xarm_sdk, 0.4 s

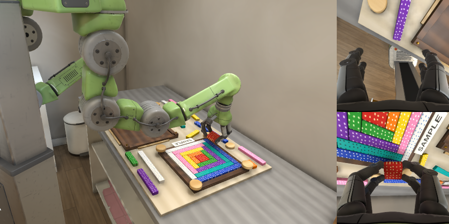R 491 -391 82, 17 17 -97, 12 97 19, 38, tips 18 -26 146, 18 28 146, -18 27 146, -18 -27 146. L 348 173 73, 0 0 -100, 0 -100 0, 126, tips 18 74 147, 18 -74 147, -18 -74 147, -18 74 147. Base. Camera -375 -681 594, 78 47 -42, 53 -84 5
right.set_servo_cartesian([491.2, -390.6, 81.7, 168.7, 8.3, 171.3])
right.set_gripper_position(258)
right.move_thumb(18.4, -26.4, 146.4)
right.move_index(18.4, 27.9, 146.0)
right.move_middle(-18.4, 27.4, 146.1)
right.move_ring(-18.4, -26.9, 146.3)
left.set_servo_cartesian([347.5, 173.2, 73.0, 179.9, 0.0, 0.0])
left.set_gripper_position(850)
left.move_thumb(18.4, 74.0, 146.6)
left.move_index(18.4, -74.1, 146.5)
left.move_middle(-18.4, -74.1, 146.5)
left.move_ring(-18.4, 74.1, 146.5)
base.move(0.0, 0.0, 0.0)

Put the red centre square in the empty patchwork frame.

right.set_servo_cartesian([483.2, -516.2, 81.4, 165.9, 10.4, 169.0])
right.set_gripper_position(161)
right.move_thumb(18.4, -15.1, 143.4)
right.move_index(18.4, 11.5, 141.7)
right.move_middle(-18.4, 11.0, 141.8)
right.move_ring(-18.4, -10.8, 142.1)
left.set_servo_cartesian([347.6, 172.9, 73.0, 180.0, 0.0, 0.0])
base.move(0.2, -0.2, 0.0)
